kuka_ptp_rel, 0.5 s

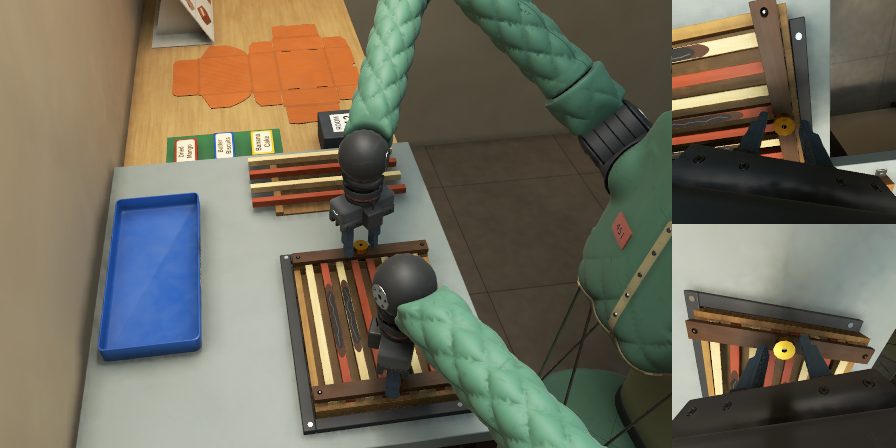R joints 137 34 -131 119 -60 65 134, 643 -118 60, 0 0 -100, -93 -36 0, 44. L joints 107 51 -95 120 -77 91 -135, 651 186 60, 0 0 -100, 41 91 0, 44. Torso joints 449. Camera 865 814 966, -14 -73 -67, -98 18 0

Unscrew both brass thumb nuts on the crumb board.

R: PTP_REL {A1 -0.16, A2 -0.02, A3 0.01, A4 -0.01, A5 -0.12, A6 -0.05, A7 0.06}
L: PTP_REL {A1 -0.07, A2 -0.01, A3 -0.01, A4 -0.07, A5 0.04, A6 -0.01, A7 -0.31}
